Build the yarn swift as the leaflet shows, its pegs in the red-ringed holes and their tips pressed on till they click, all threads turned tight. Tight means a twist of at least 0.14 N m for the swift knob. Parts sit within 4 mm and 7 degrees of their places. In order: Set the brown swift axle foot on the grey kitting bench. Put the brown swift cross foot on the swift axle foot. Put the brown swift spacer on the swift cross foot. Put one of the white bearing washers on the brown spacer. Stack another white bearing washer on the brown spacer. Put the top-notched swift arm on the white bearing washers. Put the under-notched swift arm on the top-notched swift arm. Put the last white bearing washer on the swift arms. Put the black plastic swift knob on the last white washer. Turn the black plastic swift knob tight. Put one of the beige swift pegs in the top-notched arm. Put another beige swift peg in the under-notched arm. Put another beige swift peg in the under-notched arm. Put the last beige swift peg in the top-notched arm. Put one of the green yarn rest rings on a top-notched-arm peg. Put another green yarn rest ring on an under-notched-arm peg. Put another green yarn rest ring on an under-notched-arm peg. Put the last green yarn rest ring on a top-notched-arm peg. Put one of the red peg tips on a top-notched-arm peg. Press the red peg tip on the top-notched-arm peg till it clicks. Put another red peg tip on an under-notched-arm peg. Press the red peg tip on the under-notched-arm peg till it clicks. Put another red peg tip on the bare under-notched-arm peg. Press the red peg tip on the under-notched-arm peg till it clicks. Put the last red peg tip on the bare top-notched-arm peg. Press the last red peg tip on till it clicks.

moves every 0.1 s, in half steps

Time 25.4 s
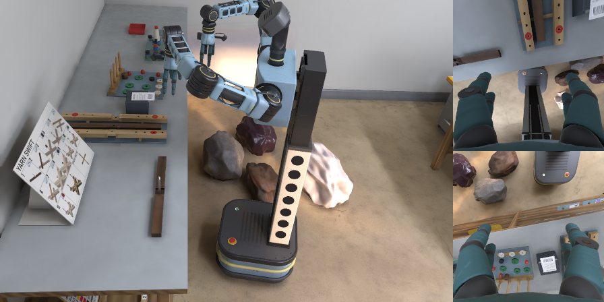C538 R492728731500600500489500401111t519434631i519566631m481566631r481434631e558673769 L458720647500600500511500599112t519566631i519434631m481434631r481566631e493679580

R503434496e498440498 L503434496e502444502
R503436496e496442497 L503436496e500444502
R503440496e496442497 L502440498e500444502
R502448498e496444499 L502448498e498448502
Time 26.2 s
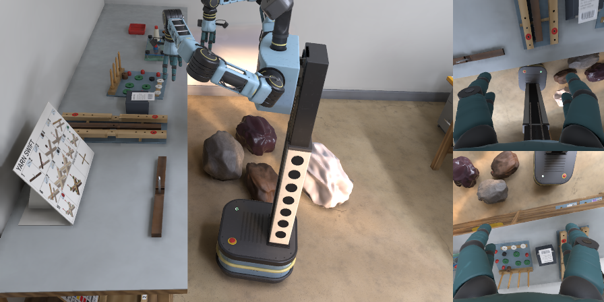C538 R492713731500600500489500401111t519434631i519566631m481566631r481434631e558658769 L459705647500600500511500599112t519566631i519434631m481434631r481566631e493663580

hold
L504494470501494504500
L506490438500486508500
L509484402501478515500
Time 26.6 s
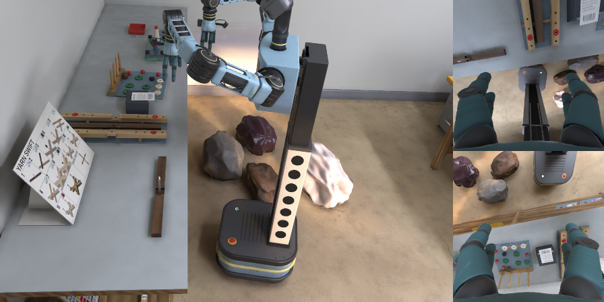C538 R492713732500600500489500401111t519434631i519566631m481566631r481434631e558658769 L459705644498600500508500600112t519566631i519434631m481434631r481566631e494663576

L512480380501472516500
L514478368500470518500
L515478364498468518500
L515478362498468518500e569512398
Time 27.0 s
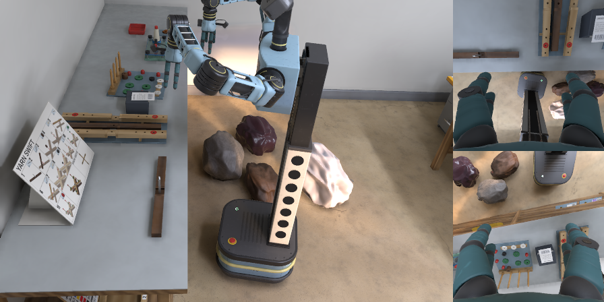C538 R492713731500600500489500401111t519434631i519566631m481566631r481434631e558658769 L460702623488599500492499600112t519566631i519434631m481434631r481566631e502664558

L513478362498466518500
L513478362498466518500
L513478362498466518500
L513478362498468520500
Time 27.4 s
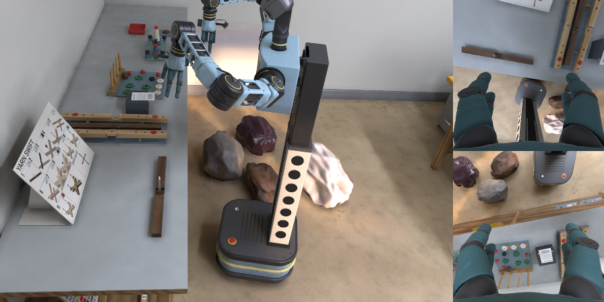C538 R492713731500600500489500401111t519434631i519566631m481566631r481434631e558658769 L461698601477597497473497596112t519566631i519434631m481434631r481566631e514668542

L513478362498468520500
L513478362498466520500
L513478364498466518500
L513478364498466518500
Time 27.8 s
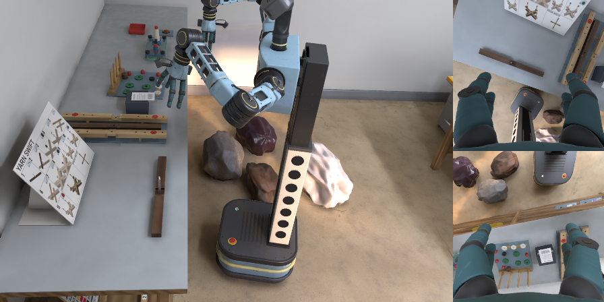C538 R492713731500600500489500401111t519434631i519566631m481566631r481434631e558658769 L463694578467594492456493590112t519566631i519434631m481434631r481566631e527676532

L513478364498466518500
L513478364498466520500
L514478370498468518500
L512482388499474516500
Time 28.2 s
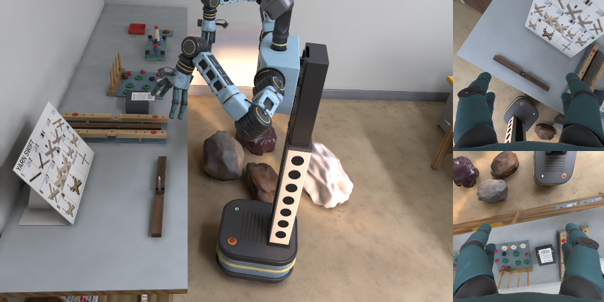C538 R492713731500600500489500401111t519434631i519566631m481566631r481434631e558658769 L464691556459590485442487580112t519566631i519434631m481434631r481566631e537684527

L509486414498478512500
L507492446
hold
hold
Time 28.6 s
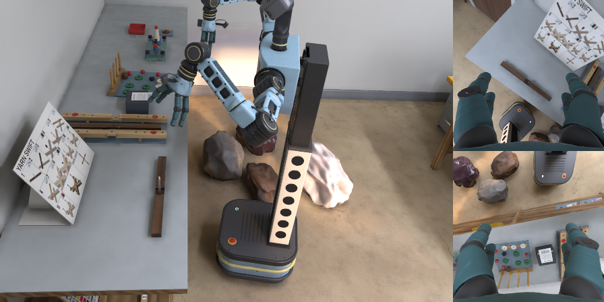C538 R492713731500600500489500401111t519434631i519566631m481566631r481434631e558658769 L465689544456588481435484574112t519566631i519434631m481434631r481566631e542688525

hold
hold
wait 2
L504496501
R504498501
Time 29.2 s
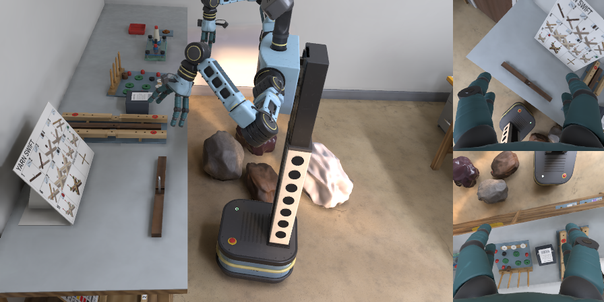C538 R492713731500600500489500401111t519434631i519566631m481566631r481434631e558658769 L465689544457588481435484574112t519566631i519434631m481434631r481566631e542688525

hold
hold
R504500501
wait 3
R498502500502496502500
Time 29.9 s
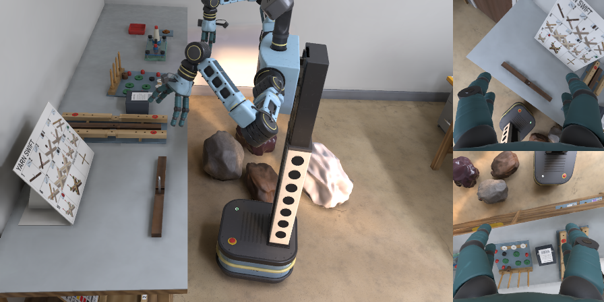C538 R492713731500600500489500401111t519434631i519566631m481566631r481434631e558658769 L465689544457588481435484574112t519566631i519434631m481434631r481566631e542688525

R491504494502490509500
R482510488506482513500e498486491
R473514482506472520500e497478485
R466518477509462526500e498472481
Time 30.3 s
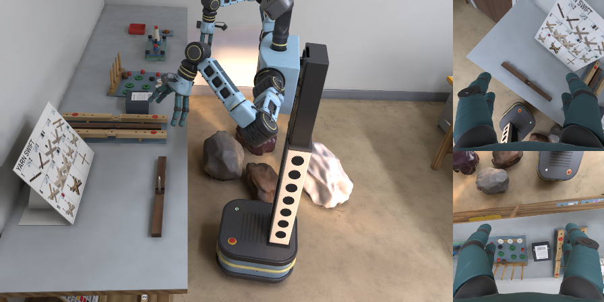C538 R488714729492600503500503400111t519434631i519566631m481566631r481434631e558656768 L465689544457588481435484574112t519566631i519434631m481434631r481566631e541688525

R457518471510454533500e498468479
R450520466511446539500e500468478
R442516464511438545500e504470478
R435508467510434553500e513480486
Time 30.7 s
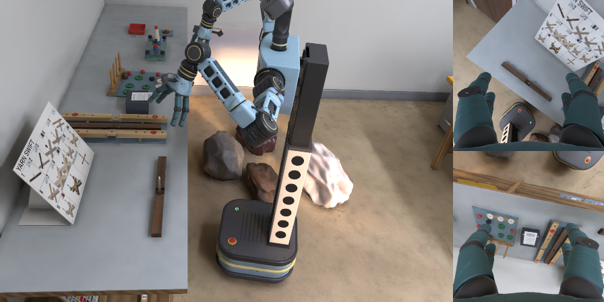C538 R479718724470595503529513405111t519434631i519566631m481566631r481434631e557651764 L465689544457588481435484574112t519566631i519434631m481434631r481566631e542688525

R428496471506434564500e523492496
R423478475500434573500e535508511 L504498503
R426462471494432582500e542526525
R439458468485430587500e543552539
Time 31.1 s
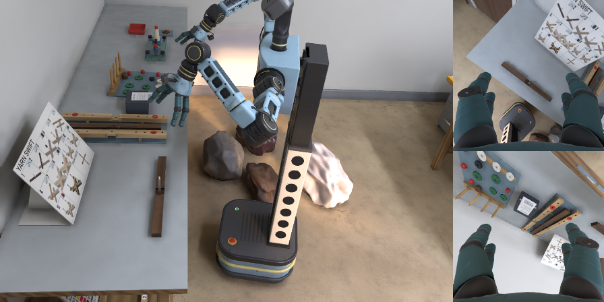C538 R465714719436575485554531421111t519434631i519566631m481566631r481434631e562651765 L465689544457588481435484574112t519566631i519434631m481434631r481566631e541688525

R461488472470442578500
R483546484455464552500
R500602498440488523500
R504618501424510501500
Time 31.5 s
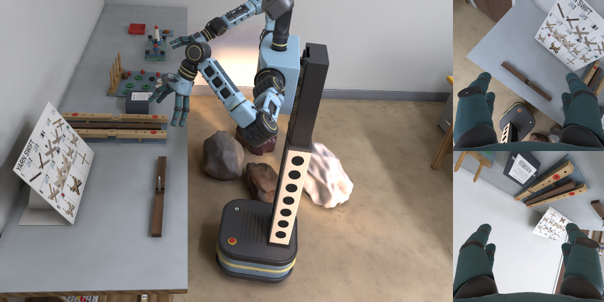C538 R461721716423548457560527424111t519434631i519566631m481566631r481434631e566669775 L465689544457588481435484574112t519566631i519434631m481434631r481566631e541688526

R496588489410524492500
R487538465400526488500e504670511
R478496436398520488500e483642495
R472464403400504490500e456626483
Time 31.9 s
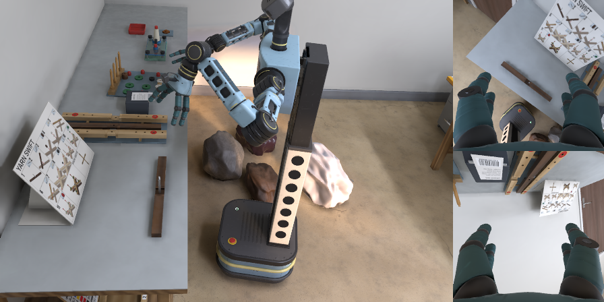C538 R458727710419524447549477416111t519434631i519566631m481566631r481434631e567698779 L465689544456588481435484574112t519566631i519434631m481434631r481566631e542688526

R470428372402480499500
R482390344410450513500e402602460
R509370322428420524500e379580450
R549388306456396526500e363556438
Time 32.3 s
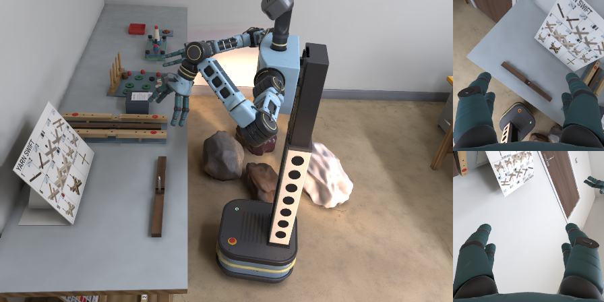C538 R455709683438486422571448453111t519434631i519566631m481566631r481434631e553716773 L465689544457588480435484574112t519566631i519434631m481434631r481566631e541688526

R585432299490380518500e355528430
R608490307526376505500e350500421
R610546334562384494500e355470418
R597592372592402490500e366450414
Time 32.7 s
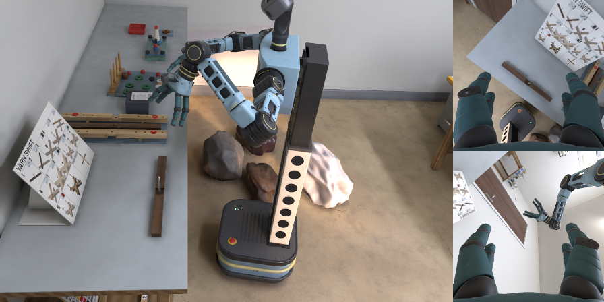C538 R473708651502497400588452503111t519434631i519566631m481566631r481434631e529719761 L465689544457588480435484574112t519566631i519434631m481434631r481566631e542688525

R569622418616426488500e379434411
R536632464630452491500e395422412
R499624504637476499500e411412413
R471602535633498508500e427408416
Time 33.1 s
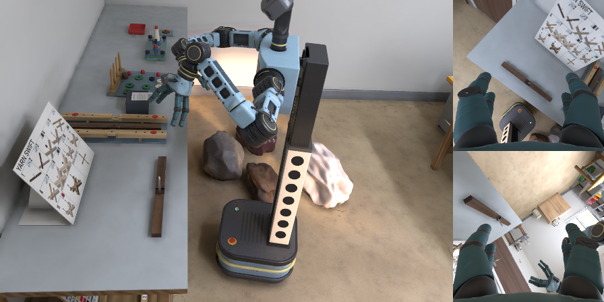C538 R479730645530561427585448492111t519434631i519566631m481566631r481434631e511708747 L465689544457588480435484574112t519566631i519434631m481434631r481566631e542688525

R448574557625514517500e444414422
R436546567613526525500e459420431
R433520570597532527500e468430437
R438502565580532528500e478438445
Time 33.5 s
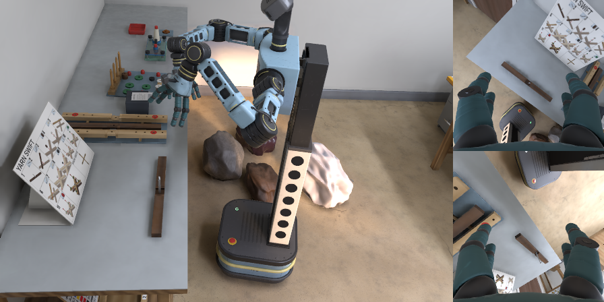C538 R469740656514596475586475455111t519434631i519566631m481566631r481434631e503694735 L465689544457588481435484574112t519566631i519434631m481434631r481566631e541688526

R448488555562528527500e485450454
R461486541544522523500e489464463
R477486526527514516500e493478474
R489492514515508509500
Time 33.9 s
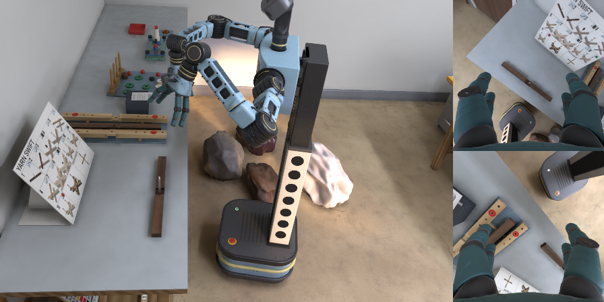C538 R462738663501600499581498441111t519434631i519566631m481566631r481434631e501687729 L465689544457588481435484574112t519566631i519434631m481434631r481566631e542688525

hold
hold
hold
hold
B501500503
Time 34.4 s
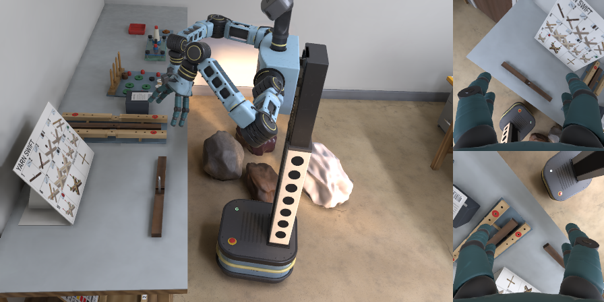C538 R461737663500600500580500440111t519434631i519566631m481566631r481434631e501687729 L465689544457588481435484574112t519566631i519434631m481434631r481566631e542688525

B503500511
B507501523
B511502536
B515502547
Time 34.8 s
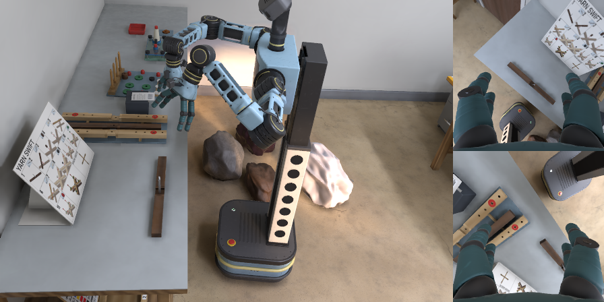C538 R457737654500600500585500447111t519434631i519566631m481566631r481434631e493687723 L471689535458588477429484569112t519566631i519434631m481434631r481566631e547688523

B518502556
B520503563
L504498503500500502500 B522504570
B523504574
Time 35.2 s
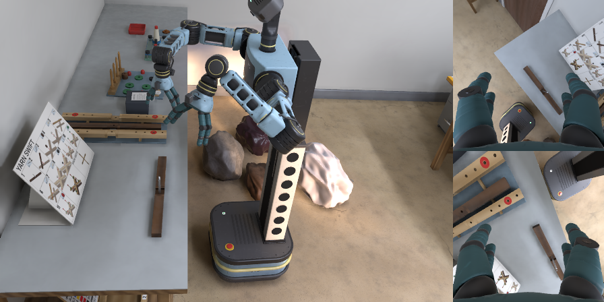C538 R449737629500600500594500465111t519434631i519566631m481566631r481434631e472687705 L486689515463588469417484553112t519566631i519434631m481434631r481566631e563688519

L504498501 B523504576
B523504576
B523504574
B522504570
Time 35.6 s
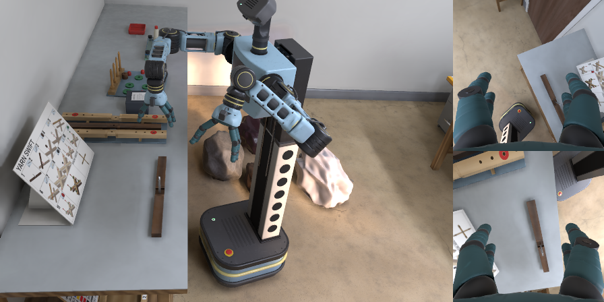C538 R447737599500600500599500488111t519434631i519566631m481566631r481434631e452687679 L509689496471588462407484533112t519566631i519434631m481434631r481566631e583688518

B520503563
B517502555
B514502546
B511502536
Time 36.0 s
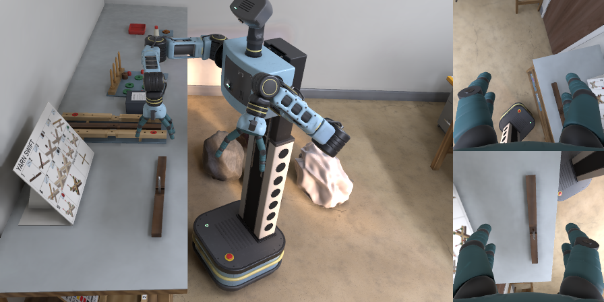C538 R450737578500600500600500504111t519434631i519566631m481566631r481434631e441687656 L527689487478588457403484518112t519566631i519434631m481434631r481566631e598688520

B508501524
B504500512
hold
hold
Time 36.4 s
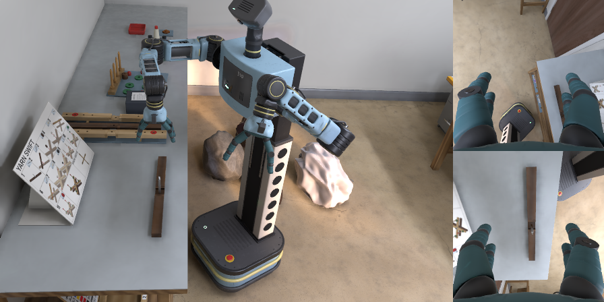C538 R451738574500600500600500507111t519434631i519566631m481566631r481434631e439687650 L531689485479588457402484514112t519566631i519434631m481434631r481566631e602688521

hold
hold
hold
hold
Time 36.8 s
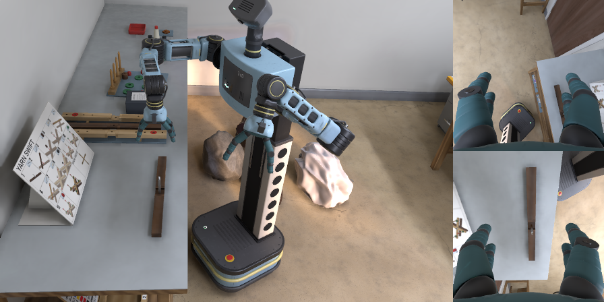C538 R451737574500600500600500507111t519434631i519566631m481566631r481434631e439687650 L531689485479588457402484514112t519566631i519434631m481434631r481566631e602688521

hold
hold
R502516502t500508500i500492500m500492500r500508500
R502538500t500512500i500488500m500488500r500512500
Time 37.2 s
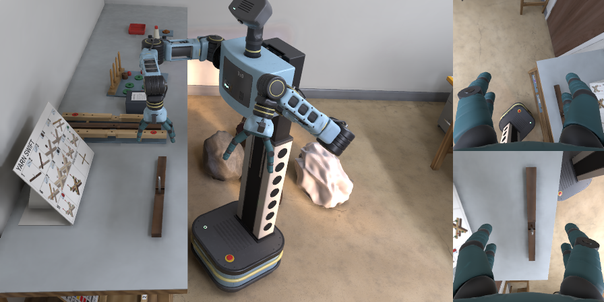C538 R451739574500600500600500507108t519438631i519563632m481563632r481437632e439687650 L531689486479588457402484514112t519566631i519434631m481434631r481566631e602688521

R502560500t500511500
R500568498t500511500i500489500m500489500r500511500
R500562500498498500500t500511500i500489500m500489500r500511500
R502550500t500511500i500489500m500489500r500511500
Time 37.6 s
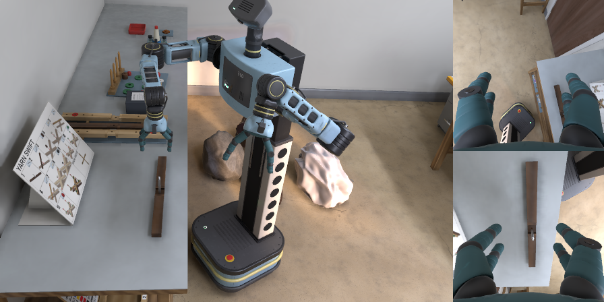C538 R451749573500600500600500507080t519453631i519549632m481549632r481451632e439692649 L531689485479588457402484514112t519566631i519434631m481434631r481566631e602688521

R502532502t500511500i500489500m500489500r500511500
Rt500511500i500489500m500489500r500511500
Rt500503500i500495500m500495500r500505500
Rt500517497i500474496m500474496r500526496
